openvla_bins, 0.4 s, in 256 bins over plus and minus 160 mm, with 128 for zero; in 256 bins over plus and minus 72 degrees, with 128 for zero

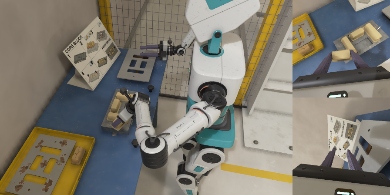R -30 -306 1670, -100 3 -3, 0 69 73, 47. L -134 111 1273, -43 38 82, 57 -59 57, 75. Base. Camera 1942, 0 -69 -73

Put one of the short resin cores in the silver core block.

128 128 128 128 128 128 94 145 72 180 129 109 108 130 128 128 128
